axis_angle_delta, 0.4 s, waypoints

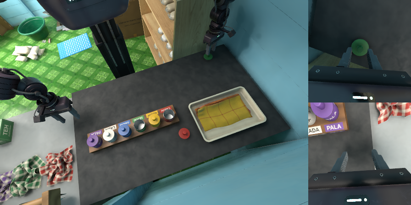R 292 -311 113, 20 -3 -98, -14 -99 0, 60. L 197 523 56, 12 3 -99, 24 -97 0, 38. Base. Camera 654 14 693, -41 10 -91, 40 91 -8

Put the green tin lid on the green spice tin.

right position: 0.0 0.0 0.0
left position: -0.1 -0.2 -2.8; rotation: 0.67 -0.06 0.74 0.6
base: 0.0 0.0 0.0
